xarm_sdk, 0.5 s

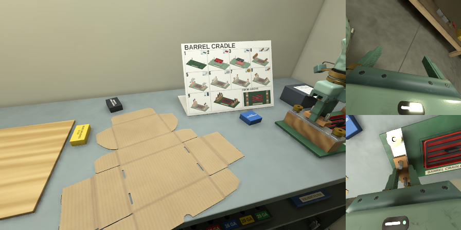R 515 -589 941, 0 0 -100, -2 -100 0, 27. L -113 357 383, -86 -8 -51, -27 91 31, 110. Base. Head -14 34. Camera 223 -22 1237, 80 -20 -56, -25 -97 0
right.set_servo_cartesian([515.3, -589.4, 941.5, 179.8, 0.3, -1.4])
right.set_gripper_position(207)
left.set_servo_cartesian([-112.7, 357.1, 383.4, 148.7, -53.5, -137.6])
left.set_gripper_position(850)
base.move(0.0, 0.0, 0.0)
head.move(-14.2, 34.3)

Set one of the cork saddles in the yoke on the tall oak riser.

right.set_servo_cartesian([515.6, -589.5, 930.3, 179.8, 0.2, -1.4])
right.set_gripper_position(2)
left.set_servo_cartesian([-112.6, 357.2, 383.3, 148.7, -53.5, -137.6])
base.move(-0.1, -0.3, 0.0)
